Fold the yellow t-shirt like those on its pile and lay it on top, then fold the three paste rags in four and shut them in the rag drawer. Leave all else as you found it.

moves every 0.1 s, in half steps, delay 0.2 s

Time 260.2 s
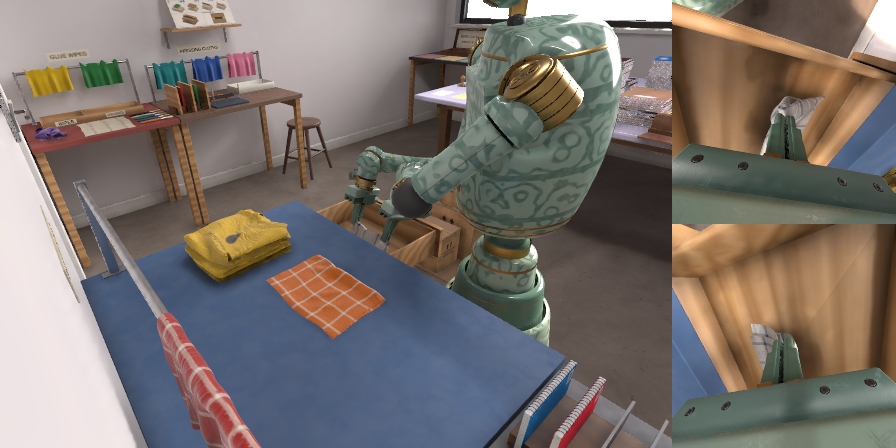C530 R511672545476596487574527561002e596624552 L534673519468594492428470437002e539603454

R521514516508500491500e505500494 L520514517507500485500
R521514516508500491500 L521514516507500485500
R522514517508500491500 L522514517507502485500
R522514517509500489500 L522516517509502484500
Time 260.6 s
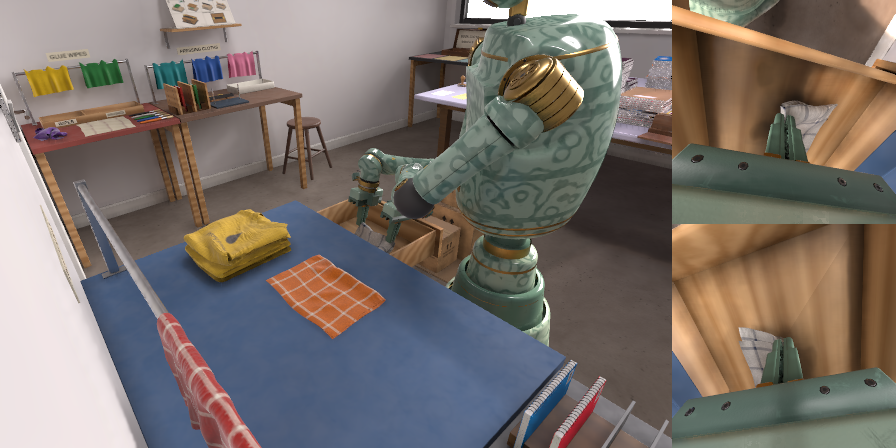C530 R515675548482598492576519563002e597624551 L538675522477597496425480436002e541604455

R521514518509500487500 L522516517507500482500
R520514517509500487500 L521514516507500482500
R521514516511500488500 L518514516509500484500
R513508509507500492500 L512508511
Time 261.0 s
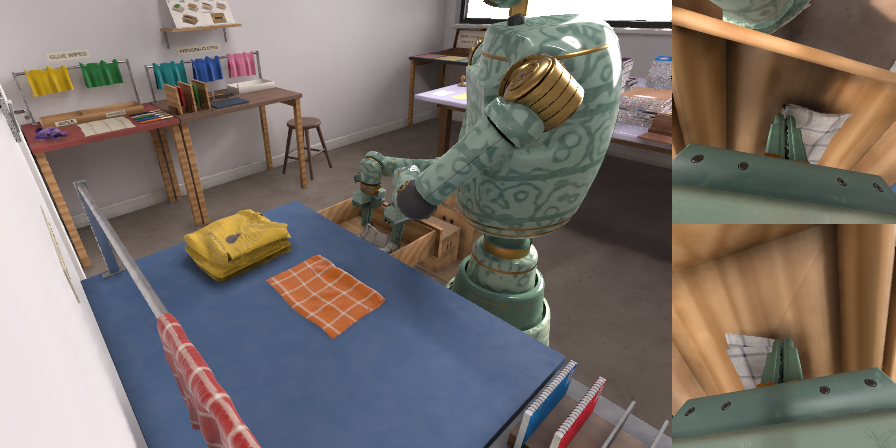C530 R520678552491600498577508564002e597624554 L543679526490599501423493436002e542605455

hold
hold
hold
R500500500500500500513 L501500498500500500513
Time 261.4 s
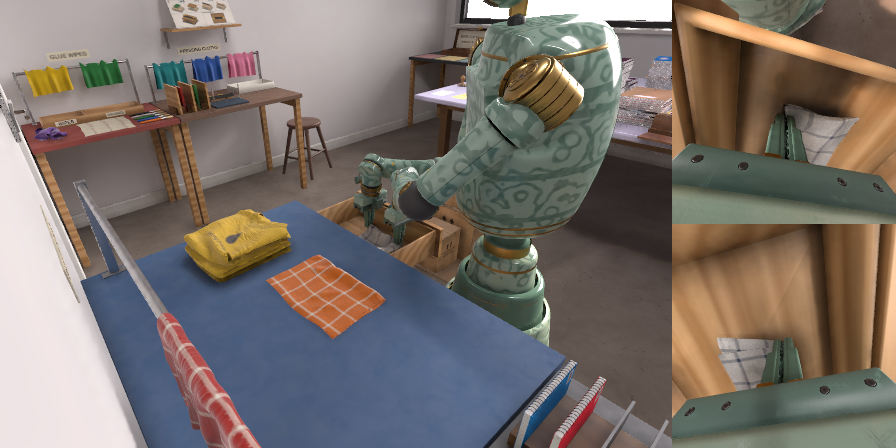C530 R522680554495600501577503564002e597624554 L544680527494600504423498436002e543606456

hold
L500498500
hold
hold
hold
